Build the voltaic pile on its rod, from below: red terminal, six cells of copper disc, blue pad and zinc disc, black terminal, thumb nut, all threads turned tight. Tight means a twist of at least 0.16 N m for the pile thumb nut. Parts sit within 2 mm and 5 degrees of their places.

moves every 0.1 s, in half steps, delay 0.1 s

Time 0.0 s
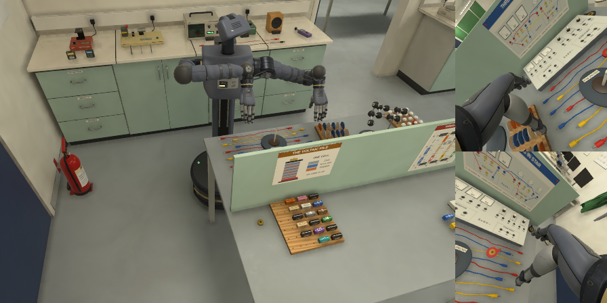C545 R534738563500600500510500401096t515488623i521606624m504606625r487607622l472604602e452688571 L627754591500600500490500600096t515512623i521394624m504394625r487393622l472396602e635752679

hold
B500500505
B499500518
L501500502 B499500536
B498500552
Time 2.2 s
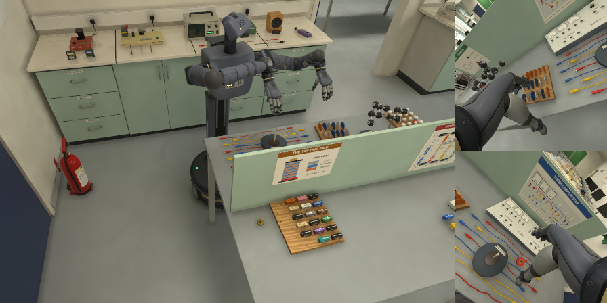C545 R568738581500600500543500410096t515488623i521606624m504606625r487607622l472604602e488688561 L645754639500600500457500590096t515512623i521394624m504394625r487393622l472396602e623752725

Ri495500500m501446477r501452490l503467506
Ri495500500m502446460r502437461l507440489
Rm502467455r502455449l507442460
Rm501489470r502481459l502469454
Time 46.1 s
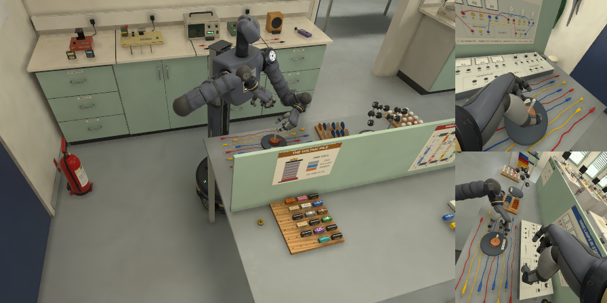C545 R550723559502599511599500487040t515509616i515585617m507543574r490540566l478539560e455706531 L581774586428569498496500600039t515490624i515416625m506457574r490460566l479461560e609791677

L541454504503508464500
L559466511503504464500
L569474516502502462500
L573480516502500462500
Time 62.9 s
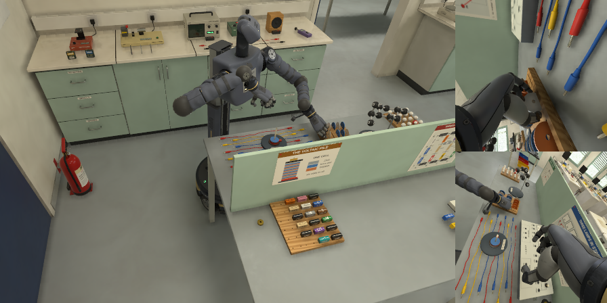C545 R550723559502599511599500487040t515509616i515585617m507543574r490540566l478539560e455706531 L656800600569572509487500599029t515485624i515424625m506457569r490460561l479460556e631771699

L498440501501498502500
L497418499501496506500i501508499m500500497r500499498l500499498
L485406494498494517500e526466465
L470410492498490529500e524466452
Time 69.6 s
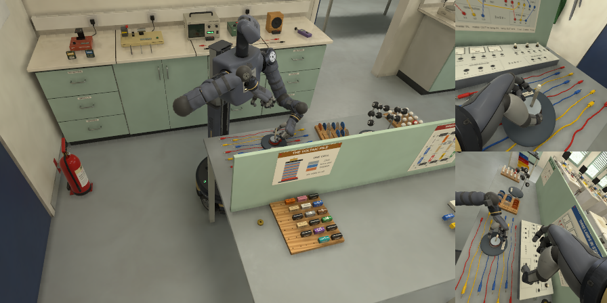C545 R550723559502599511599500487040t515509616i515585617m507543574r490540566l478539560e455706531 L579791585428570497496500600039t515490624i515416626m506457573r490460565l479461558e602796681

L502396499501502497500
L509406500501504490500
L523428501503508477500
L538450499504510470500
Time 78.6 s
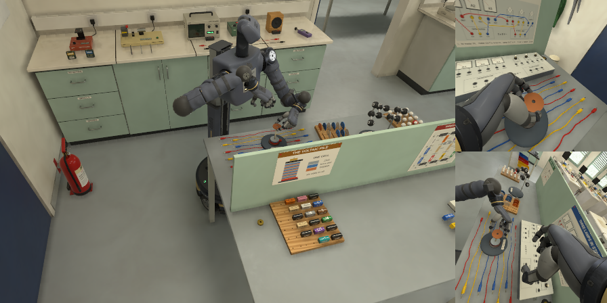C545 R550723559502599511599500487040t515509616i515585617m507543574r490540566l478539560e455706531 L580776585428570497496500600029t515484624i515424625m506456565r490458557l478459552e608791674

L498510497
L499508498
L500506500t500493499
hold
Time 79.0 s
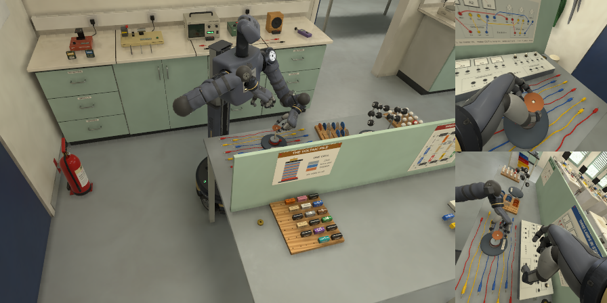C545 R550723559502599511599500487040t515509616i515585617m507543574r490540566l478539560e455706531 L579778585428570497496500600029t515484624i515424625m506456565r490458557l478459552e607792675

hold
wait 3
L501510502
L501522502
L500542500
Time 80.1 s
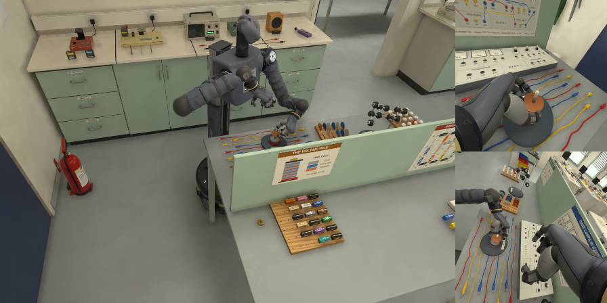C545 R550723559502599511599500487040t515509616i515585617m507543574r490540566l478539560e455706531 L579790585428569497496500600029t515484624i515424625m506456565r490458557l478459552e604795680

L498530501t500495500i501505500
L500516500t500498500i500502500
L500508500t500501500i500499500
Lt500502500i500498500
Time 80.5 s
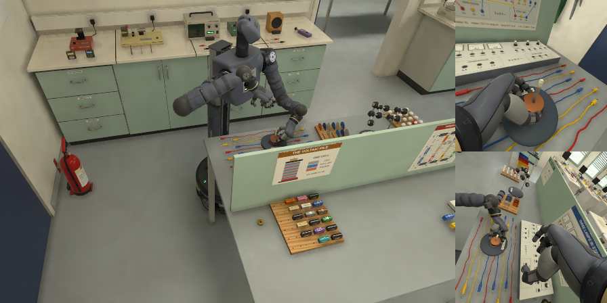C545 R550723559502599511599500487040t515509616i515585617m507543574r490540566l478539560e455706531 L579797585428570497496500600030t515484624i515424626m506456565r490458557l478459552e601796683

Lt500503500i500497500
Lt500504500i500496500
Li500495500m500501504r500501504l500501503
Lm500500506
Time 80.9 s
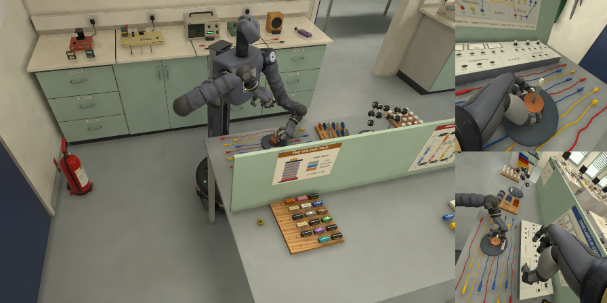C545 R550723559502599511599500487040t515509616i515585617m507543574r490540566l478539560e455706531 L579798585428570497496500600034t515487624i515421625m506456565r490458557l478459552e601796683

L501496502m500500506
L501482502m500500505r500500502l500500502
L500462500m500500504r500500502
L499432498l500500502
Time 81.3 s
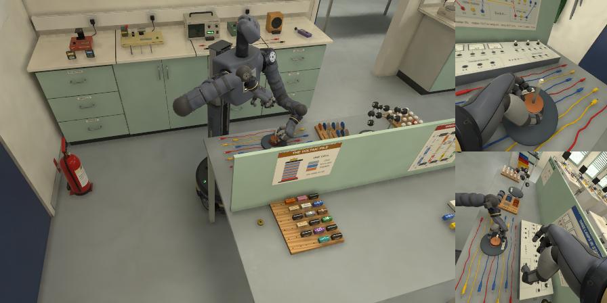C545 R550723559502599511599500487040t515509616i515585617m507543574r490540566l478539560e455706531 L579796585428570497496500600038t515489624i515417625m506456571r490459561l478460555e602796682

L500404500r500500502e528480459
L503392501502504495500r500500502l500500502e537470447
L509398500503506489500
L527422503503508480500r500500502l501500501
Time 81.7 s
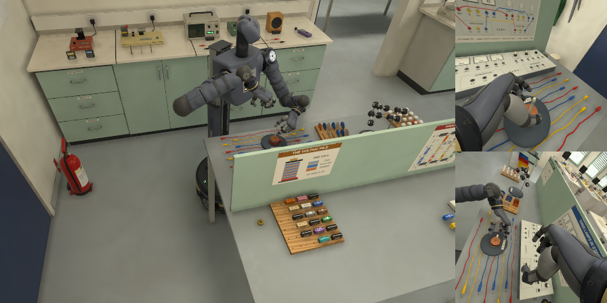C545 R550723559502599511599500487040t515509616i515585617m507543574r490540566l478539560e455706531 L579778585429571497496500600038t515490624i515417625m506456574r490459564l478460557e608792675

L549448509503508469500r500501502l501501502
L568466515503506461500l501501501
L578474516503502461500
L585480516502498462500
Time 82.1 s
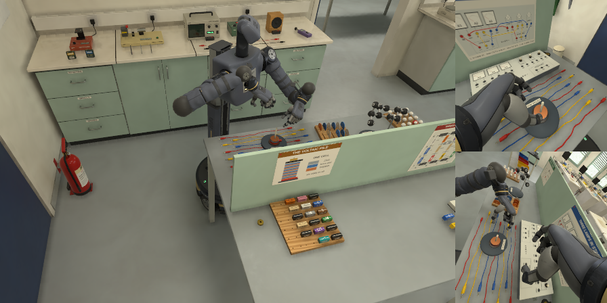C545 R550723559502599511599500487040t515509616i515585617m507543574r490540566l478539560e455706531 L589766586446584502501498600038t515490624i515417625m506456574r490460566l479461559e620780668

L589484519501496461500
L591490520503494460500
L591492520503492461500
L593496519503492461500
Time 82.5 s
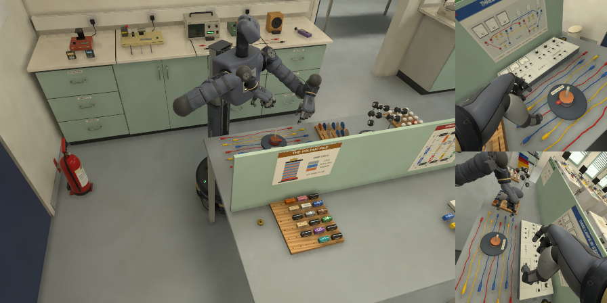C545 R550723559502599511599500487040t515509616i515585617m507543574r490540566l478539560e455706531 L609763590472596503497496600038t515490624i515417625m506456574r490460566l479461559e630770671

L595500518503492461500
L595504518503492461500
L593508519503490461500
L591512520503490461500
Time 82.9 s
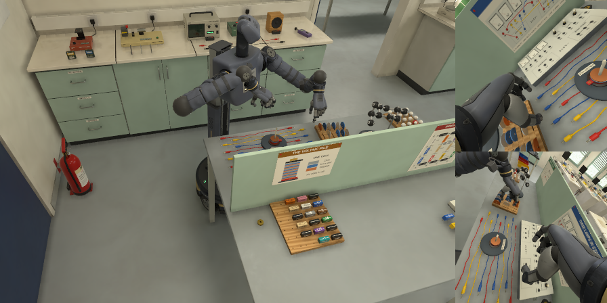C545 R550723559502599511599500487040t515509616i515585617m507543574r490540566l478539560e455706531 L631763594500600504490496599038t515490624i515417625m506456574r490460566l479461559e636763678

L591516520503492461500
L590522518505494460500
L588528517505496460500
L585534516505498460500
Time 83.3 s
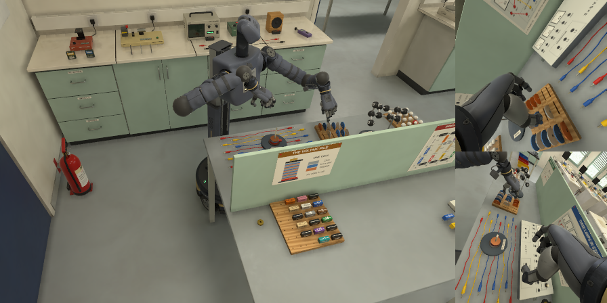C545 R550723559502599511599500487040t515509616i515585617m507543574r490540566l478539560e455706531 L652766598527596509483496598038t515490624i515417625m506456574r490460566l479461559e638760685

L581540517505500460500
L572552514503502461500
L562562513502506462500
L547576510502508467500
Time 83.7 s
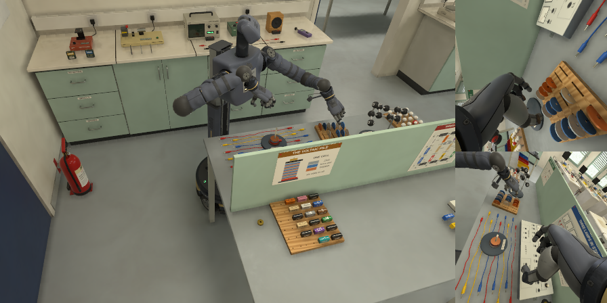C545 R550723559502599511599500487040t515509616i515585617m507543574r490540566l478539560e455706531 L670774602553584512482498598038t515490624i515417625m506456574r490460566l479461559e637762693

L530582508501510474500
L512568505498508485500
L503546501
L499522498499500498500
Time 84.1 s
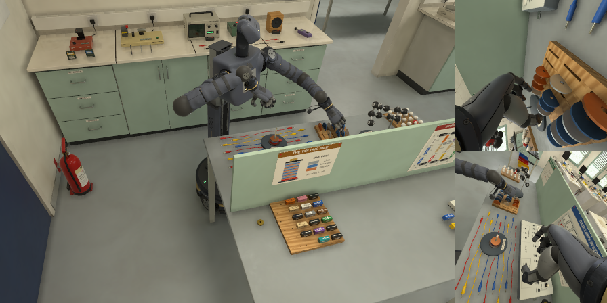C545 R550723559502599511599500487040t515509616i515585617m507543574r490540566l478539560e455706531 L678789604569572509487500599038t515490624i515417625m506456574r490460566l479461559e633767701

hold
hold
hold
hold
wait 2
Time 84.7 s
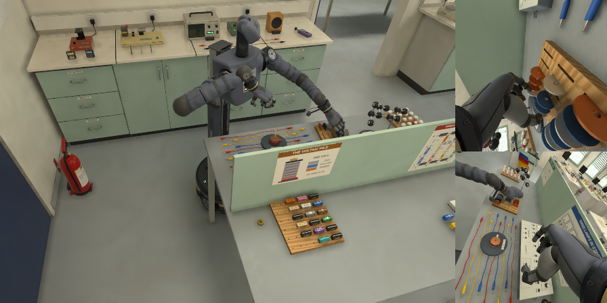C545 R550723560502599511599500487040t515509616i515585617m507543574r490540566l478539560e455706531 L678792603569572509487500599038t515490624i515417625m506456574r490460566l479461559e632768701

L500508500
L501518502
L499530503
L498534501
L500530500
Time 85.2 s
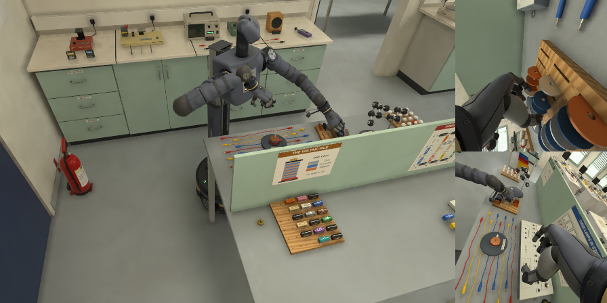C545 R550723559502599511599500487040t515509616i515585617m507543574r490540566l478539560e455706531 L678796604569572509487500599038t515490624i515417625m506456574r490460566l479461559e632770702

L500522500t500495500i500504500
L500514500i500505500
L499508498t500495500i500505500
Lt500496500i500505500
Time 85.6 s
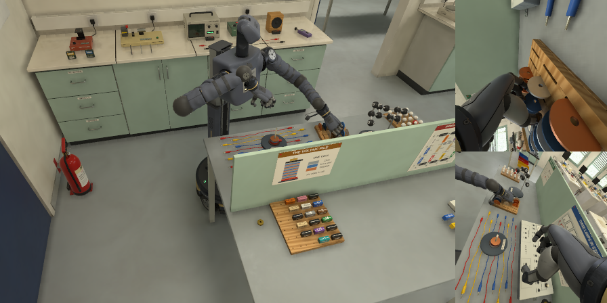C545 R550723559502599511599500487040t515509616i515585617m507543574r490540566l478539560e455706531 L678801604569572509487500599033t515486624i515420625m506456574r490460566l479461559e630771702

Lt500496500i500505500
Lt500501500i500501500
Lt501497500i501504500m500500499r500500499
Lt501493499i501507499m500500497r500500497l500500497
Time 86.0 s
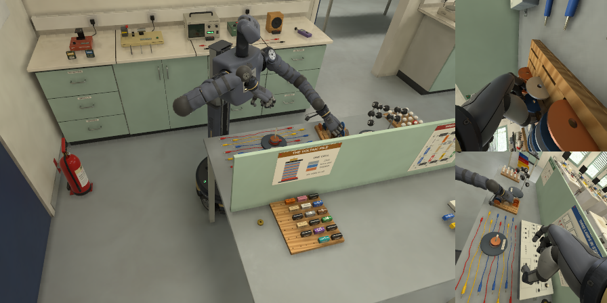C545 R550723559502599511599500487040t515509616i515585617m507543574r490540566l478539560e455706531 L678801603569572509487500599030t515485624i515423626m506456574r490460566l479461559e630772702

hold
Lt500492499i500508499m500500497r500500497l501500497
L501492502m500500497r500500497l501499498
L501482502m500500497r500500497l501499498
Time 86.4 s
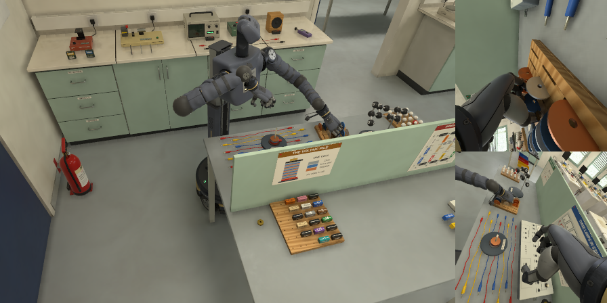C545 R550723559502599511599500487040t515509616i515585617m507543574r490540566l478539560e455706531 L678801603569572509487500599029t515484624i515424625m506456571r490460563l479461556e630772702

L500472500m500500497r500500497l500500498
L500464500m500500497l500500498
L498442501501500502500
L495418498500498504500m500500497r499499498l500499499
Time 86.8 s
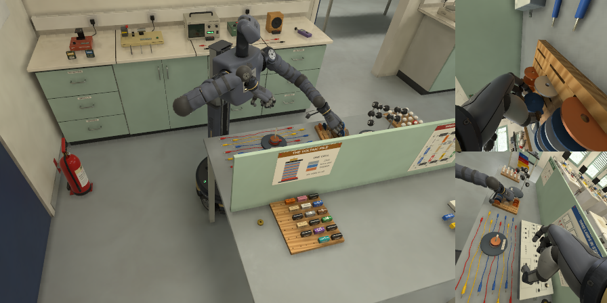C545 R550723559502599511599500487040t515509616i515585617m507543574r490540566l478539560e455706531 L678796604569572509487500599029t515484624i515424625m506456567r491460560l479460554e631770701

L481408495500492516500
L463410491499490531500
L445424487498492538500r500498499l500499499
L432438485497494539500
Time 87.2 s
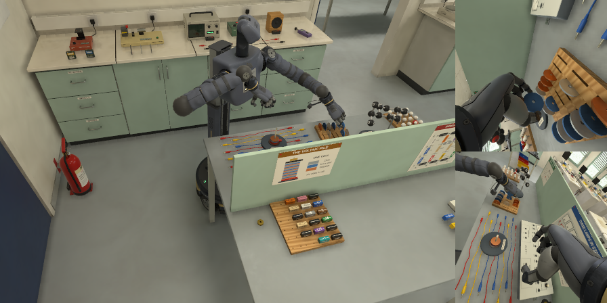C545 R550723560502599511599500487040t515509616i515585617m507543574r490540566l478539560e455706531 L673778603560579511483499599029t515484624i515424625m506456564r490460558l479459553e636764696

L423452486497498539500
L418460484495500540500
L415470484495502540500
L412474483495506540500
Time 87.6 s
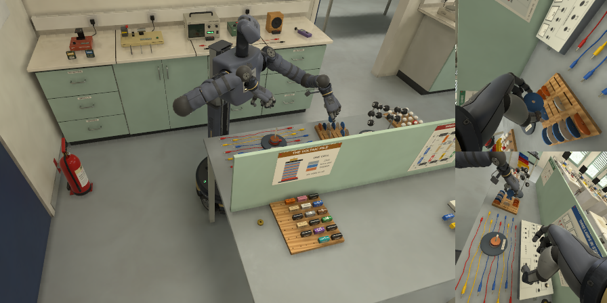C545 R550723559502599511599500487040t515509616i515585617m507543574r490540566l478539560e455706531 L657768600535593509482497598029t515484624i515424625m506456564r490458557l478458552e638761687

L411480481497508539500
L410486482497508539500
L407490481497508539500
L407494481497508539500
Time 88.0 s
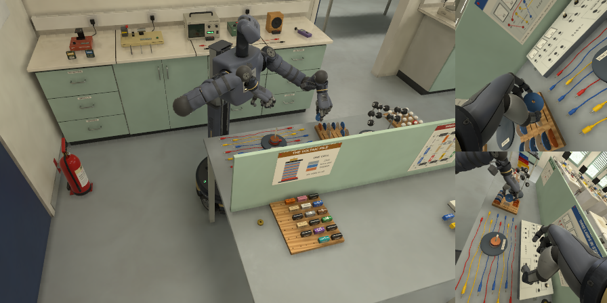C545 R550723559502599511599500487040t515509616i515585617m507543574r490540566l478539560e455706531 L636763596508600505488496599029t515484624i515424625m506456564r490458557l478458552e636763679

L407496481497510539500
L407500481497510539500
L407504481497508539500
L410508482499506539500
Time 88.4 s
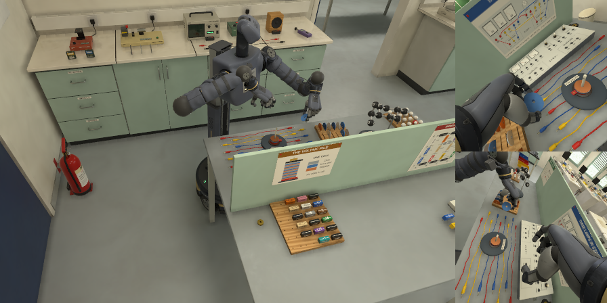C545 R550723559502599511599500487040t515509616i515585617m507543574r490540566l478539560e455706531 L615763591480598503496496600029t515484624i515424625m506456564r490458557l478458552e631769672

L411512481499506539500
L414516482497504540500
L418520484497502539500
L425526485497498539500
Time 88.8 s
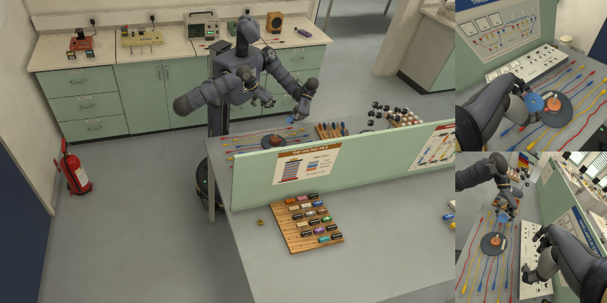C545 R550723559502599511599500487040t515509616i515585617m507543574r490540566l478539560e455706531 L595765587453588503501497600029t515484624i515424625m506456564r490458557l478458552e623777667

L439532489497494536500
L455538493496490534500
L478538501497492523500
L494532506
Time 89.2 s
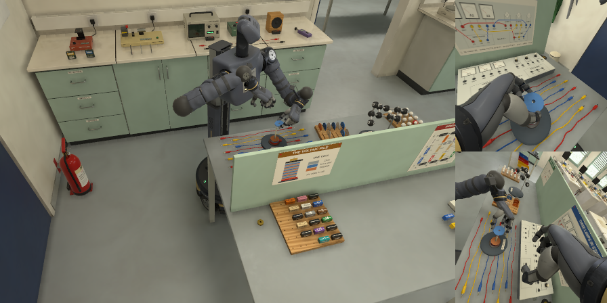C545 R549723559502599511599500487040t515509616i515585617m507543574r490540566l478539560e455706531 L581771585431573499498499600029t515484624i515424625m506456564r490458557l478458552e611788670

L501520506
hold
hold
hold
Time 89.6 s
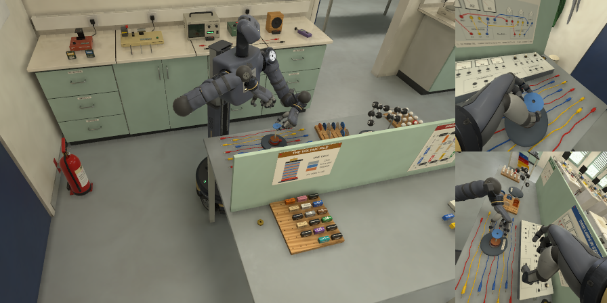C545 R550723559502599511599500487040t515509616i515585617m507543574r490540566l478539560e455706531 L580775586428570497496500600029t515484624i515424625m506456564r490458557l478458552e608791674

hold
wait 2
L499504498
L498508497
L497510495
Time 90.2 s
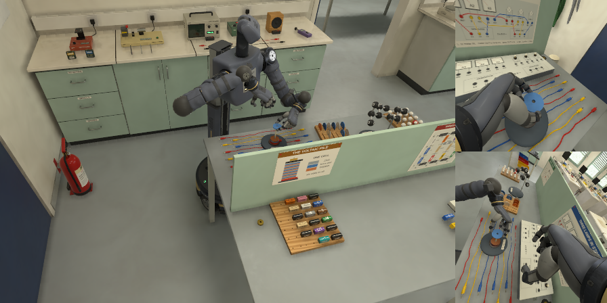C545 R550723559502599511599500487040t515509616i515585617m507543574r490540566l478539560e455706531 L580776585429570497496500600029t515484624i515424625m506456564r490458557l478458552e608791674

L497510495
L499508498
L500506500
hold
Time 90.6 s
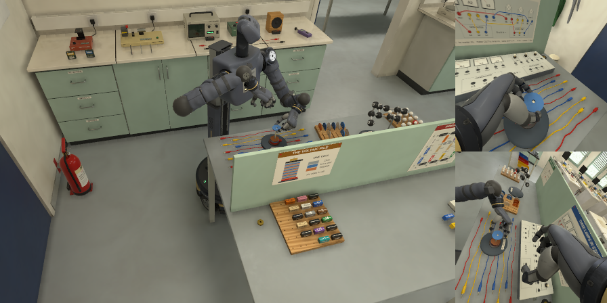C545 R550723559502599511599500487040t515509616i515585617m507543574r490540566l478539560e455706531 L579778585429570497496500600029t515484624i515424625m506456564r490458557l478458552e607792674

hold
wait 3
L499516503
L499538503
L500564500t499492499i501508499
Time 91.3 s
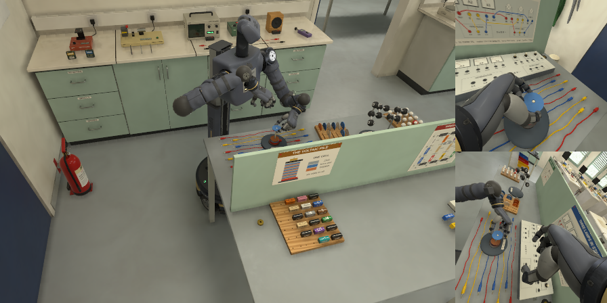C545 R550723559502599511599500487040t515509616i515585617m507543574r490540566l478539560e455706531 L579779585429570497496500600029t515484624i515424625m506456564r490458557l478458552e607792675

L500576500
L500568500t501494500i501505500
L500548500t501496500i500504500
L500526500t501501500i500498500m500500502r500500502l501500501
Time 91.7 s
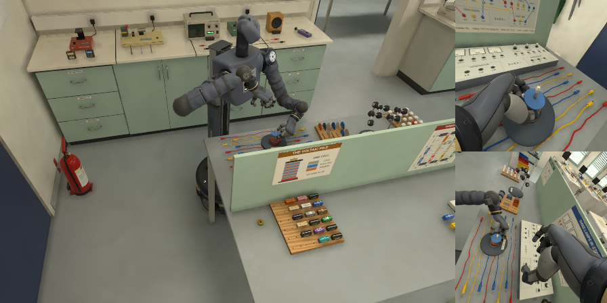C545 R550723559502599511599500487040t515509616i515585617m507543574r490540566l478539560e455706531 L579793585428570498496500600017t514476623i516432625m506456564r490458557l478458552e603795681

L500512500t500509501i499489501m500500506r500500504l501501504
Lt498515501i499483501m500499507r500503505l501502506
Lt498516501i499482501m500500506r500502506
Li498482500m500500505l500501504
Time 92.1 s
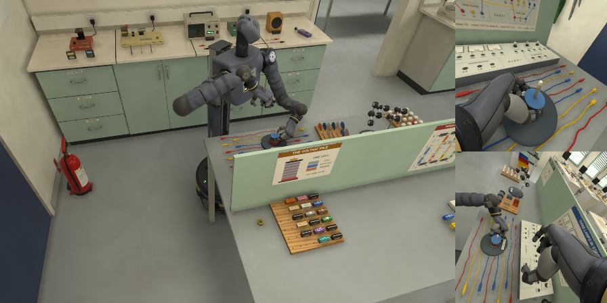C545 R549723560502599511599500487040t515509616i515585617m507543574r490540566l478539560e455706531 L579796585428570497496501600023t516481624i516430625m506456569r490459561l479460555e602796682

Lt500503500i499494500m500501503
Li499500500r500500502
Li500503500
L499496503
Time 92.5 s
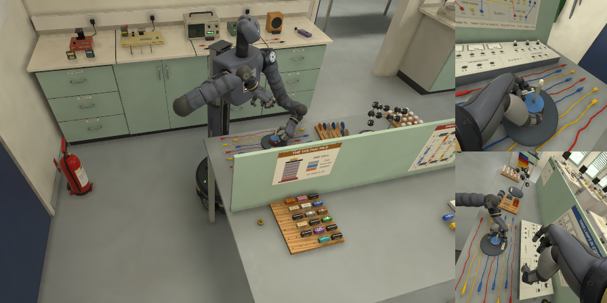C545 R550723559502599511599500487040t515509616i515585617m507543574r490540566l478539560e455706531 L579797585429570497496500600040t515490624i515415625m506456574r490460565l479461559e602796682

hold
hold
hold
L500482500
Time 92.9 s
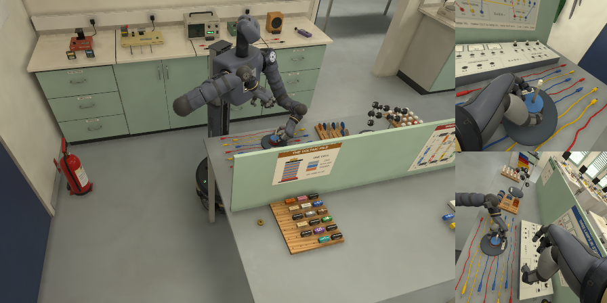C545 R550723559502599511599500487040t515509616i515585617m507543574r490540566l478539560e455706531 L579796585429570497496500600038t515490624i515417625m506457574r490460566l479461559e602796682

L500460500
L502430499e515488473
L502406499e523482459
L502396499502502495500
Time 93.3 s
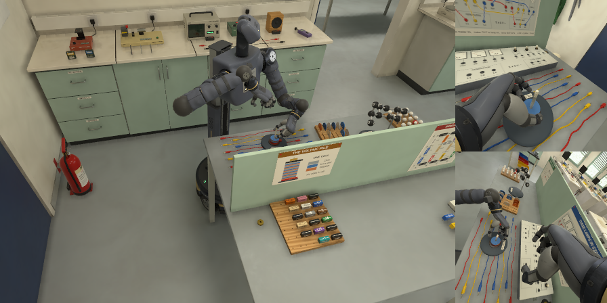C545 R550723559502599511599500487040t515509616i515585617m507543574r490540566l478539560e455706531 L579786585429570497496500600038t515490624i515417625m506457574r490460566l479461559e604795679

L507402501503506489500
L525424504503508477500
L543450508503508469500
L558466513503504464500
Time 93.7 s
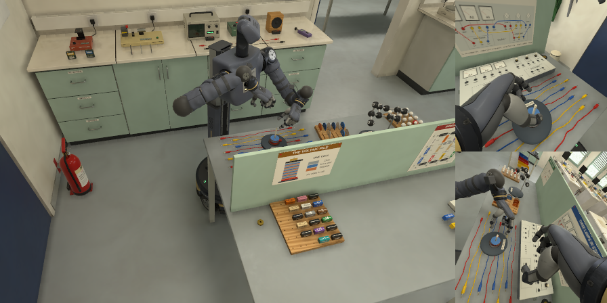C545 R549723559502599511599500487040t515509616i515585617m507543574r490540566l478539560e455706531 L583768585438578501500499600038t515490624i515417625m506457574r490460566l479461559e614786669

L566474516502502462500
L571480515503498460500
L573486516503496460500
L574490518502494462500
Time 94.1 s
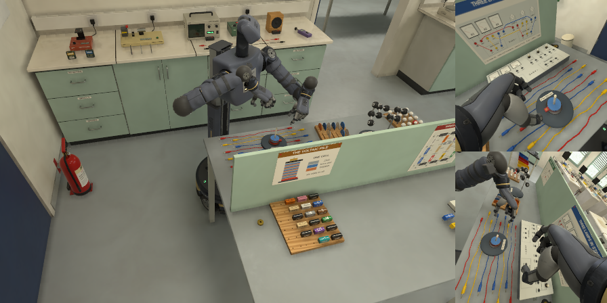C545 R550723559502599511599500487040t515509616i515585617m507543574r490540566l478539560e455706531 L598763588462593503499497600038t515490624i515417625m506457574r490460566l479461559e625775667

L577494519502494462500
L579496518503492461500
L579500518503490461500
L578504516503490461500
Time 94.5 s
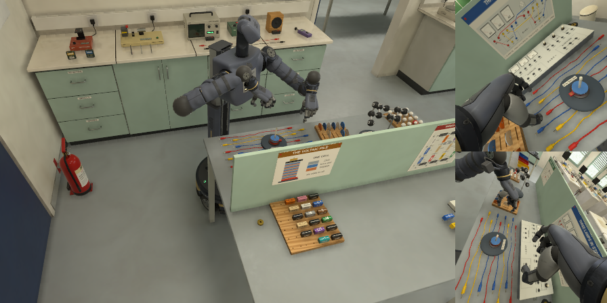C545 R550723560502599511599500487040t515509616i515585617m507543574r490540566l478539560e455706531 L616762592489599503493496600038t515490624i515417625m506457574r490460566l479461559e632767672

L578508516503492461500
L578514516503492461500
L576518517505492460500
L573520516505494460500
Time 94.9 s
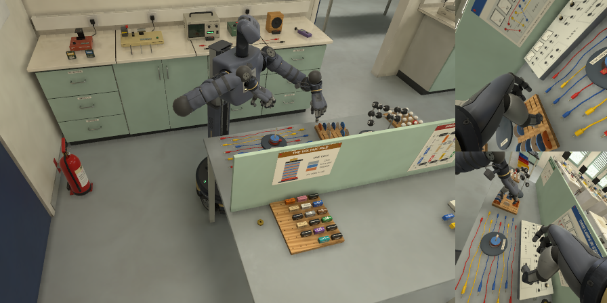C545 R550723559502599511599500487040t515509616i515585617m507543574r490540566l478539560e455706531 L634764596517598506485496599038t515490624i515417625m506457574r490460566l479461559e636763679

L573526516505494460500
L571534515505496460500
L568542515503500461500
L561552514503504461500
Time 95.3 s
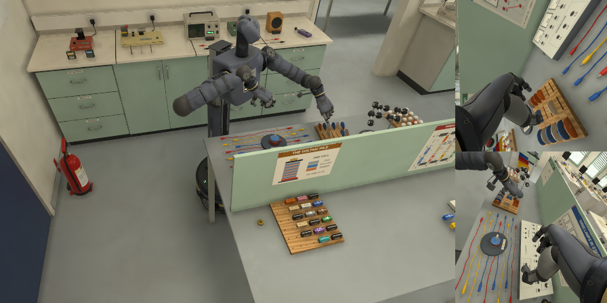C545 R550723559502599511599500487040t515509616i515585617m507543574r490540566l478539560e455706531 L651770599545589511481497598038t515490624i515417625m506457574r490460566l479461559e638761686

L553564514504506463500
L540574510502508467500
L525578507500510475500
L511566503499508487500
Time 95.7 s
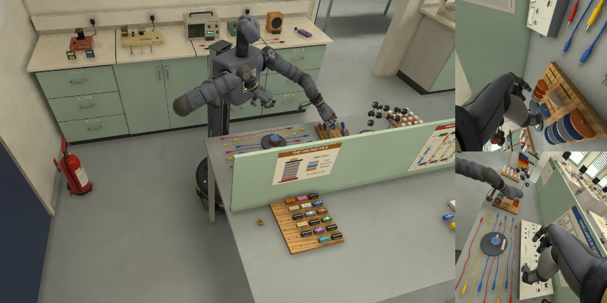C545 R550723559502599511599500487040t515509616i515585617m507543574r490540566l478539560e455706531 L662784602566575511485499599038t515490624i515417625m506457574r490460566l479461559e635765696

L503546501
L500524500499500498500
hold
hold
